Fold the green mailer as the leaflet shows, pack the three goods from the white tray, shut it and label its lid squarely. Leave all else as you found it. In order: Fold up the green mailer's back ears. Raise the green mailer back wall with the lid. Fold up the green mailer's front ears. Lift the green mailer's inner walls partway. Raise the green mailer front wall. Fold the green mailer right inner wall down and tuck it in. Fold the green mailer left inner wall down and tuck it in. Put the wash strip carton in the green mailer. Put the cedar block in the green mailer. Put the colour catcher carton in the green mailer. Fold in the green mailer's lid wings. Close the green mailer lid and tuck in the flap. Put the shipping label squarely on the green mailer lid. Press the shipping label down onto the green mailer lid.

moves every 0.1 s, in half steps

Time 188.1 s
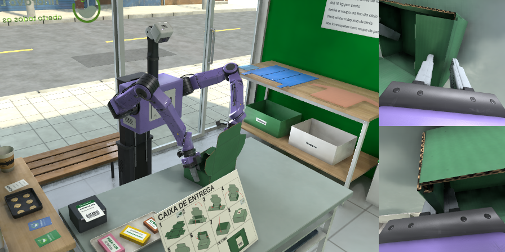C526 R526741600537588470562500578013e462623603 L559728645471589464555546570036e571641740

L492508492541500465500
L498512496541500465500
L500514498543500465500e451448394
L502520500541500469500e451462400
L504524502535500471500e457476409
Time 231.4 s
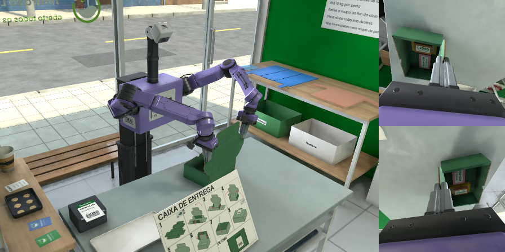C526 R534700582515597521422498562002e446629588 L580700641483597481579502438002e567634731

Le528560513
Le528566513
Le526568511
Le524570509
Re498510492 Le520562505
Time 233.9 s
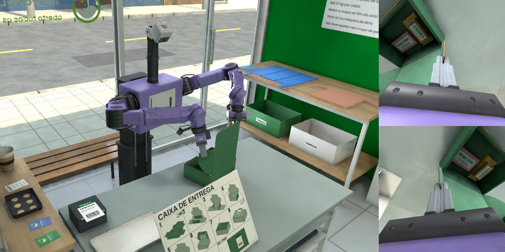C526 R530700591524597501497499600002e434649575 L572700643504597476598501521002e571642740

R505504528500580502500e518464515 L472502489502420500500e481454469
R507504528500580502500e527460519 L472502485502420500500e477452461
R509504526500580502500e533458523 L474502483502420500500e473450453
R513504526500580500500e539456527 L477502481502420500500e472450449
R515504524498580500500e543456529 L477504479500422500500e468452445
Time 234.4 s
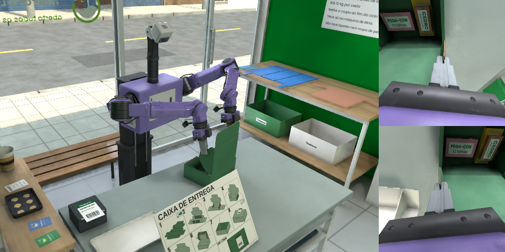C526 R531699596521597489547500588002e438642579 L567700641516597482574500567002e567633734

R511510520494572492500 L481508479492432492500e469456455
R504520512481550473500 L484518486479454475500e473460481
R500530504467528457500 L492530488465478459500e480472499
R502542492458512447500 L504540484458496447500e488482504
R509548480454504443500 L517548478456504443500e496496490
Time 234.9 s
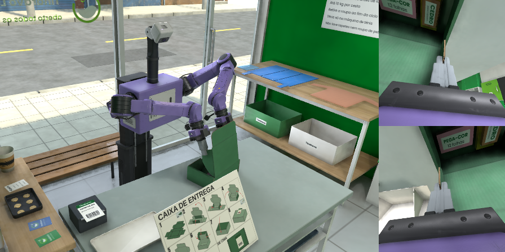C526 R532703597537587467569499573002e439637581 L565703638540587471557501582002e562626730

R519556473452502443500 L529556473454508441500e503512470
R525562467448500442500 L535562469454510439500e515536454
R525566469448500442500 L535568469452508439500e526562441
R521570473446500442500 L529572473452508439500e532586427
R513572480446500440500 L521574483452506439500e530608417
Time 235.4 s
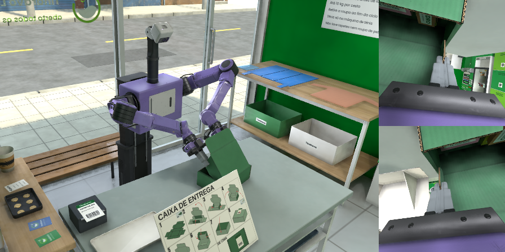C526 R537715592564553444567499574002e442645578 L571715632566552446563501578002e565633723

R506566490452500447500 L510568490456506445500e530618429
R500546498467500461500 L502548496469504461500e521596453
R500520500485500480500 L498524500485502482500e515558482
R500494500502500500500 L500498500502500502500e508514512
R502478498514500514500 L502480498514500516500
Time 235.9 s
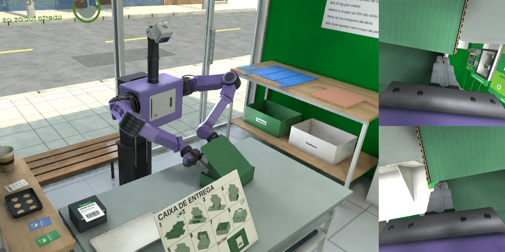C526 R537722591571531437566499575002e449656578 L572721631572531438565501576002e569647714

R504468496519500523500 L504470496519500525500
R506468496519500523528 L504470496519500525528
L504480496
R504486498
hold
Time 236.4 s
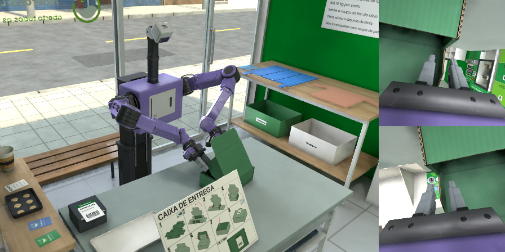C526 R538717590567545441566499575030e445648578 L573717631568545442565501576030e568640720

R490488506502500502500 L498492502502500502500
R463466517504498508500 L488486512
R434440514505494520500 L477478519502500504500
R402412487505486542500e358436496 L471472527504500504500
R393398465500474558500e324438503 L475470531506500508500
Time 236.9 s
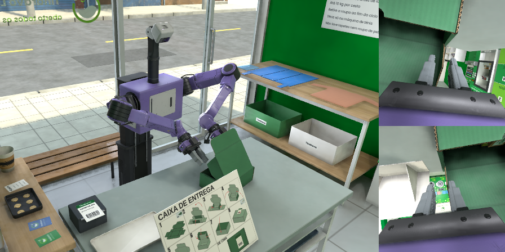C526 R529708591563554444563506577030e436642578 L570714633567547442565501576030e567638722

R409390465490458568500e336446513 L489474536510500516500
R436390484478444569500e379454522 L505478538511502526500
R470390509468432567500 L521482543513502534500
R493394526462428567510 L531486545515504538500
R509402538458424565500 L535488545515504540500
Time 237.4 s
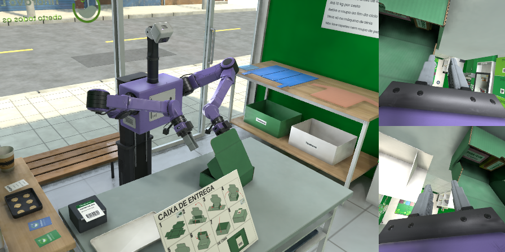C526 R519688589553572455523539589040e414633581 L572710641557563446565507576030e567634736

R528414555458426561500e545438535 L533492539515506540540
R562434582458430553500e591432543 L533498531515506540540
R595454611463434547500e634432554 L535510521515506540538
R622472632465436541500e662440569 L540526509515506542500
R636482644467438537500e672456579 L544538499513508542500
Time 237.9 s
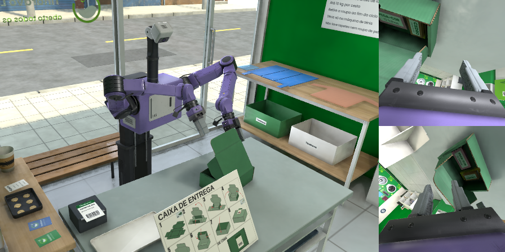C526 R533677606547578458468559574040e430620589 L578712646536580452564516575080e567634749

R640488648467440535500e671476589 L544548491513508542500
R622492634471446529500e650492585 L536544489511508536500
R585496595479462519500e602502563 L524530491
R546498553e555504534 L512516494
hold
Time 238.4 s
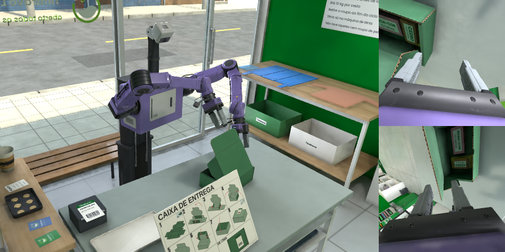C526 R551676625546579459441561552040e455618603 L584718645518588456563524574080e569639747

L498500498500500502500
hold
hold
hold
R516518486 L496524488
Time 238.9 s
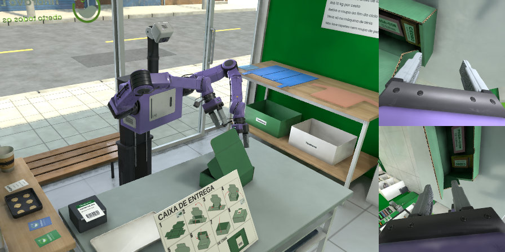C526 R552676626546579459441562552040e456618604 L584718644518588456563524574080e569639746

R529534473 L493544476
R537548465 L491558472
R537550463 L493556474
R533548469 L496550484
R527542477e520530489 L496540494
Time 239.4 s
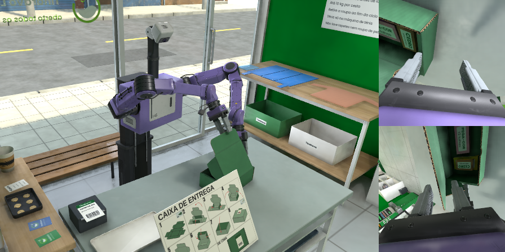C526 R558684620546579460441561552040e460622602 L583728640517588456563524574080e570640739

R520534485 L496526498
R512524488500500498460
R510514490
hold
hold
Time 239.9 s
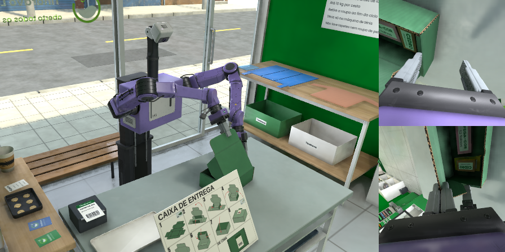C526 R560688618547578459441562552006e463625601 L583729640517587454563526573080e571641739

R502506498498500498500
R498510500484500484500
R494516504469500467500e497478522
R490524506457500453500e507472536
R490528508452500445500e522476551
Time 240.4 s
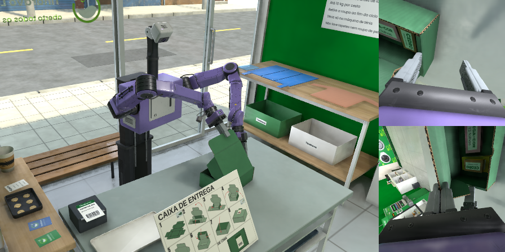C526 R558689620559563449452578542006e462623603 L583729640517587454562527573080e571642739

R492532506448500440500e542486565
R494532504448500440500e562502578
R496532500446500438500e577520586
R498532498446500438500e589544589
R502534496446500438500e594578565
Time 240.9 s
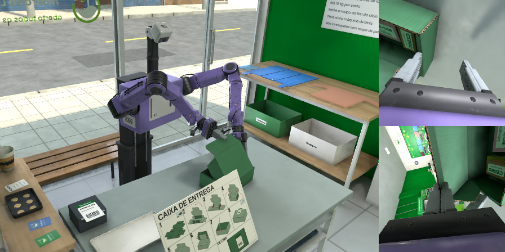C526 R556694621574517435488599511006e472623616 L583729640517587454562527573080e571641739

R504534496448500438500e591614533
R506532494448498438500e580646496
R508532496450498440500e561662470
R506528498457498453500e541642469
R504524500471498469514e523600479
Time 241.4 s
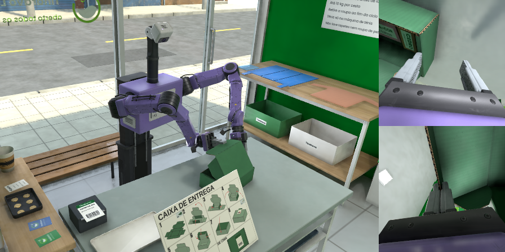C526 R557700620571469437523595480008e486647617 L582729640517587454563527573080e571642739

R506526498490498492500e510542496
R510532494508498510510e504504506
R514542490517498521500e498492500
R516548484521500525508e494494490
R523548481521500527500e492492488
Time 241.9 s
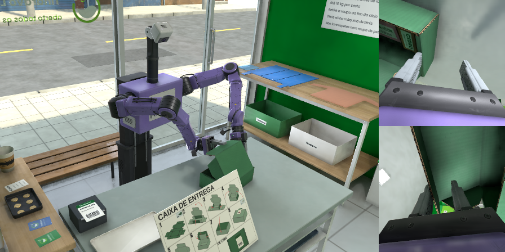C526 R558705619573476436519597484039e487651616 L583729640517587454563527573080e571642739

R525548479523500527504e492488490
R527542475521500527500
R527534477521500525500
R521524481515500518500
R512512488514500514495
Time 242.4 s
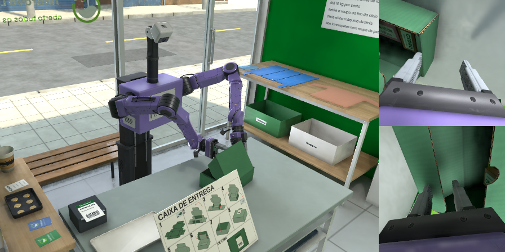C526 R562712616576494435505600496043e486649615 L583729640517587454563527573080e571642739

R492498504525502529500
R473484519543502549494e447412466
R461466529558502568500e418388446
R457452535566500578500e398394431 Le502506494
R463438533570498580500e394416429
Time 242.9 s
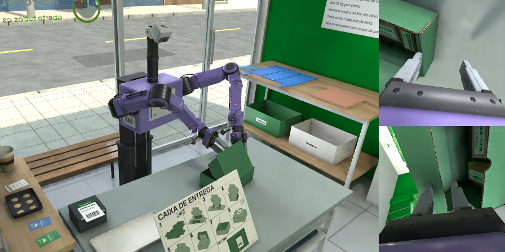C526 R557708619569537437472593524037e477635609 L583729640517587454563527573080e571642739

R471430529572498580505e402444431
R481426523576498582500e426476440
R490424516578498584514e457502455
R512428490576498580500e493526472
R535432461570496572500e530542495
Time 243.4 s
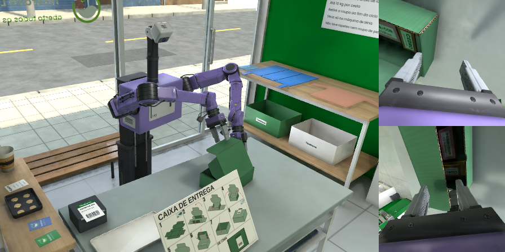C526 R554695621534588466434548558056e464630599 L583729640517587454563527573080e571642739

R546442447558496558500e548548511
R535462457539496537500
hold
hold
R502498496504500502500
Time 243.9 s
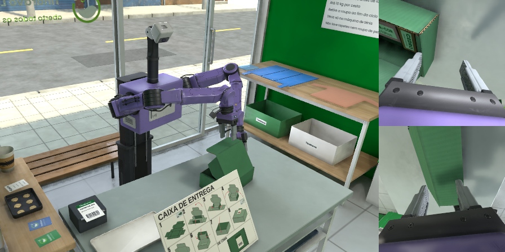C526 R559688615515598487426520564056e470636600 L583729640517587454563527573080e571642740

hold
hold
hold
R506518492500498500500
R508538488
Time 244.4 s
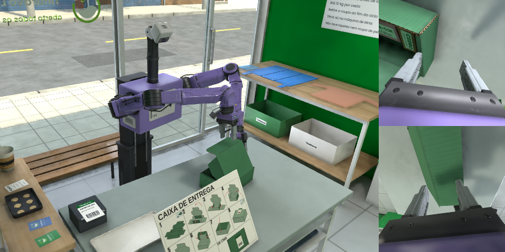C526 R560689615515598488426519564056e470636600 L583729640517587454563527573080e571642740

R512562484504498506500
R515578482506498508500
R521586481508500508500
R523586479502500504500e524550499
R512578486488500488500e499528482
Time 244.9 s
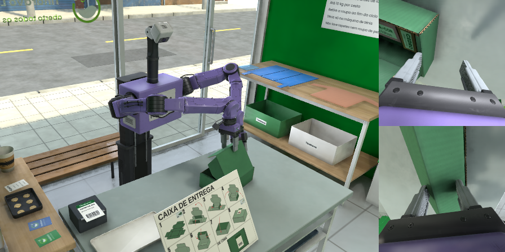C526 R563703612511599491425514564056e474643600 L583729640517587454563527573080e571642739

R498568500473500471500e473500471
R486562510461500455500e457476467
R480560515458500449500e461468477
R479562517460498449497e474470489
R479564519465498457496e490480502
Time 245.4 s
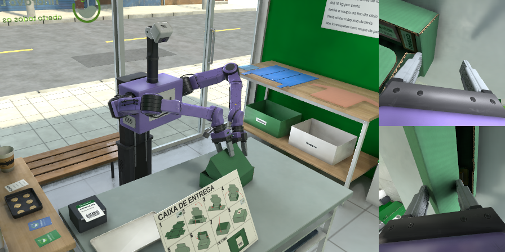C526 R560714614537587467434549557053e469641596 L583729640517587454563527573080e571642739

R481554517481498473508
R486542516496498494507
R488530512514500516500
R488524512527500533500
R488524512537500543500
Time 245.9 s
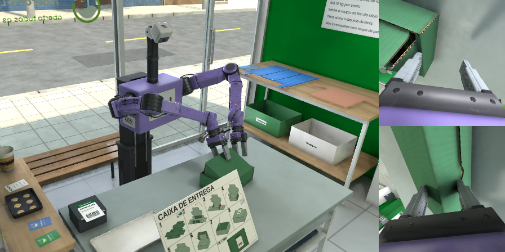C526 R557721617537588468433548557061e469640596 L582729640517587454563527573080e571642739

R488524510543500549500e516546492
R490524510544500551500e524554499
R492524508544500551500e534560507
R494522506544500551500e540560517
R498522504543498549500e543562527
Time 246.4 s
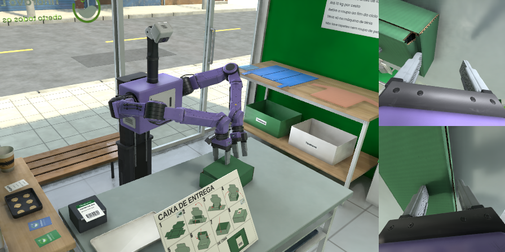C526 R555725618506600494425509565060e473649596 L582729640517587454563527573080e571642739

R500520504533498537500
R502516502
hold
R498502498 L502510504
R482470483498500496500 L504484510508500496500
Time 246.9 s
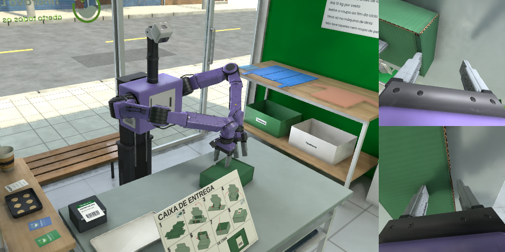C526 R554726618494600505424492564061e477655599 L583729640517587454563527573080e571643740

R461440465490500490500 L503454520510500494500
R430418436481500477500e398424427 L499424538520500491500
R400412417475500469500e359420412 L490402554528500487500
R379416402469500463500e329430409 L484394570538502485500
R377424400469500463500e322446423 L484400572540502485500
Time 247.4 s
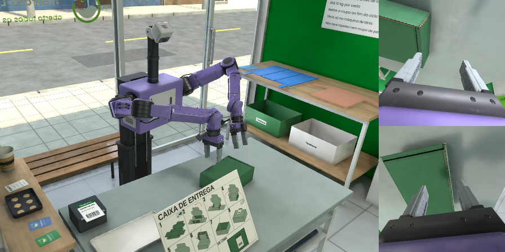C526 R540713605510599491425513564060e459643587 L582715648523592467564512576080e567634743

R408446425477500473500e361468448 L488426556532502489500
R445468456486500484500 L493456536
R478486483
hold
hold
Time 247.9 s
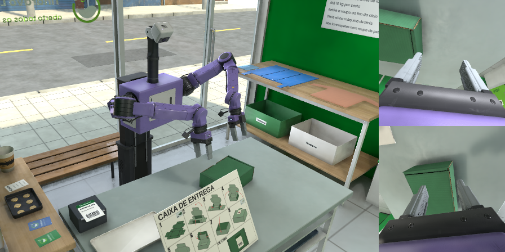C526 R531707598520597484426526563060e442639580 L581707654526594477565501576080e563628746

L500500500502500500500
hold
hold
hold
hold
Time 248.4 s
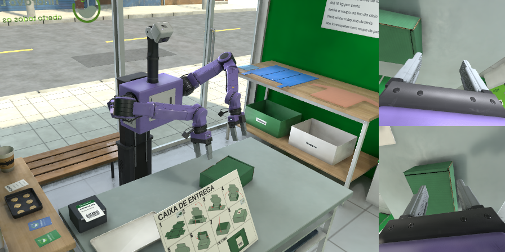C526 R531707598520597483427526563060e442639580 L581707654526594478565500576080e563628745

R465514461502536512485 L502500496498504498460
R426528422501572524500 L502500490496510498460
R393538387499604534500e484480506 L502500486494516496460
R376540372495618538500e486480506 L503502482494518496483
R368540368487624538500e490482506 L505502482494518496500
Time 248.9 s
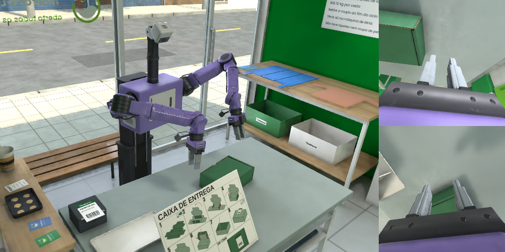C526 R516713582495598480462517591045e439637581 L581707652526593474570501571026e564629746

R362536366479626537500e496482508 L505502482494518496500
R358532366471626537500e502482510 L505500482494518496500
R354526368463624537500e508486510 L504500484494518494500
R352522368455620535500e514488510 L505500482494518494500
R350516369449616534500e520494509 L505500482494518494500
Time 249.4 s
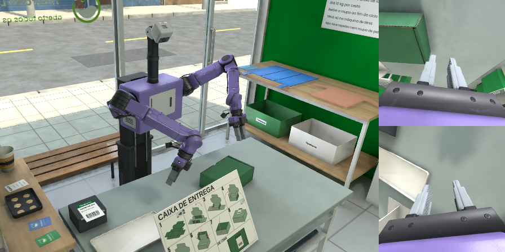C526 R490719558457588481532534588045e439634582 L582708648525591467578501562026e565631746

R348512371441614534500e526502507 L505500482494520496500
R348506373435610536500e532510505 L503500482494520496500
R348502373427606536500e536522501 L502502484494518496500
R348496373421602536500e538532497 L505502482494518496500
R348490375413596535500e538544493 L505502482494518496500
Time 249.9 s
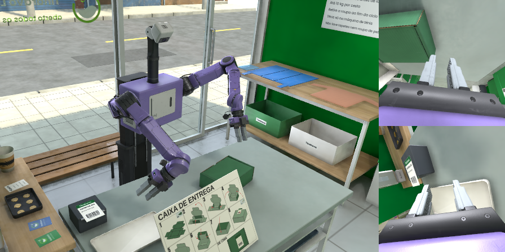C526 R462720535428568490564572528045e444636583 L583708645524589461585500553026e567634747

R350486377409590535500e536556489 L505500482494518496500
R352482380403584535500e529572483 L505500482492518496500
R359478386403576535500 L504500484492518496500
R396482415425554526500
R438486448453530517500 L500500494498508498500
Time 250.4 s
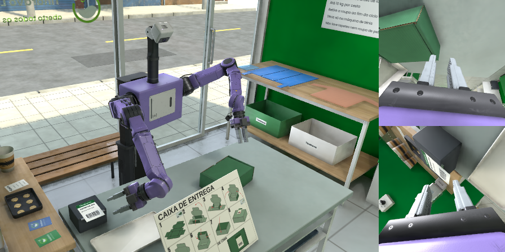C526 R436718514412547498543579456045e449649580 L584708642521587455590500543026e568637747

R475492477478512507500
L500500500
hold
hold
hold
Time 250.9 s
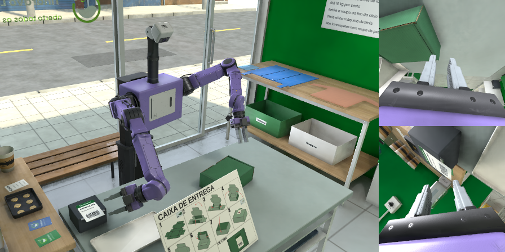C526 R434717513411545498540577450045e450651579 L584708642521587455591500542026e568637747

hold
R498500500 L498498500
hold
L498498500
R498500500
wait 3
R480518495
R462534491500502500500
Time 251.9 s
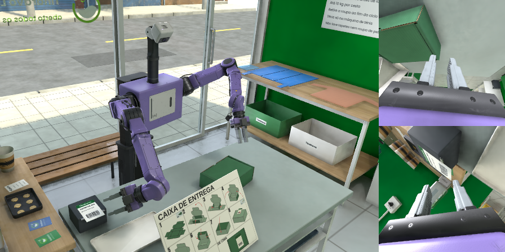C526 R434717512411545498540577450045e450651579 L583708642521587455591500542026e568637747

R446542490
R438542492
R438536496
R442530500
R458514505
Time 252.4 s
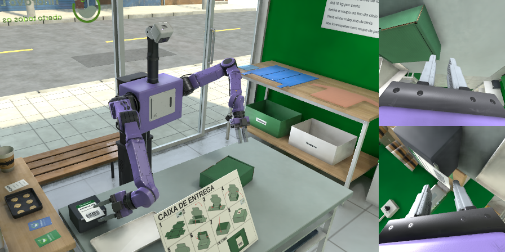C526 R423724511411545499539577449045e446654577 L583708642521587455591500542026e568637747

R474498507
R490488508
R498486508500500500480
R504490506
R504496506
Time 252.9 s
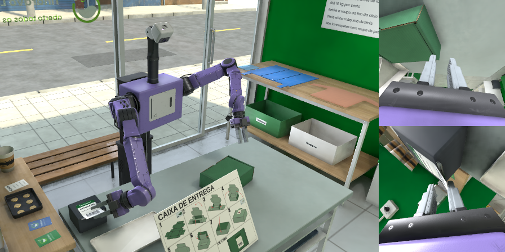C526 R421724512411545498540577450025e444651577 L584708641521587455591500542026e568637747

R502498504
R504500500
hold
hold
hold
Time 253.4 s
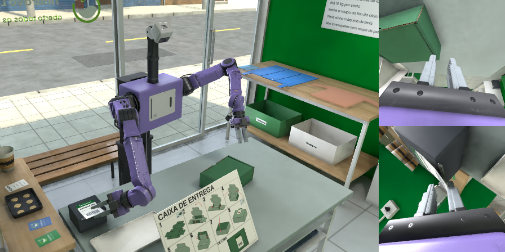C526 R421724512411545499539577450025e444651577 L583708642521587455591500542026e568637747

R500500500500500500474
hold
hold
hold
R500498500
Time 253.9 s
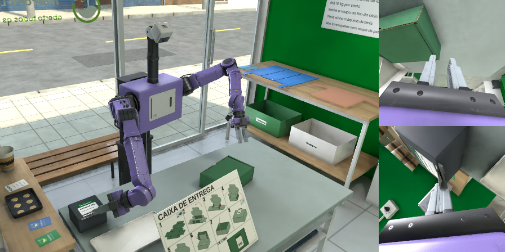C526 R421724512411545499540577450000e444651577 L583708642521587455591500542026e568637747

R500482500e492488500
R500464500e488472506
R498444502e484458508
R498430504e484448514
R496418504e484444516
